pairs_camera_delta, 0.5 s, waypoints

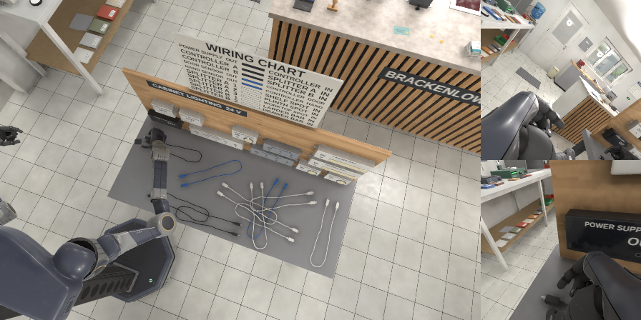R -460 -112 1471, -62 7 78, 27 -92 30, 19, tips 15 23 125, 15 70 125, 6 44 74, -10 40 66, -21 39 60. L -999 -107 1319, 99 5 14, 0 95 -31, 18, tips 15 -24 124, 15 -70 126, 6 -43 75, -10 -40 66, -22 -39 59. Base. Camera 1402, 0 -31 -95

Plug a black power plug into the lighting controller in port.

R: position x=-5 y=-3 z=+21 rotation rx=-0.1 ry=+0.4 rz=+1.2 grip=-7 thumb thumb_x=+0 thumb_y=+4 thumb_z=+0 index index_x=+0 index_y=-3 index_z=+0 middle middle_x=-1 middle_y=+0 middle_z=+0 ring ring_x=+0 ring_y=+0 ring_z=+1 little little_x=+1 little_y=+0 little_z=+0 | L: position x=+0 y=+0 z=+0 grip=-1 thumb thumb_x=+0 thumb_y=+0 thumb_z=+0 index index_x=+0 index_y=+1 index_z=-1 middle middle_x=+0 middle_y=+0 middle_z=+0 ring ring_x=+0 ring_y=+0 ring_z=+0 little little_x=+0 little_y=+0 little_z=+0 | base forward=+0 left=+0 turn_left=+0.0
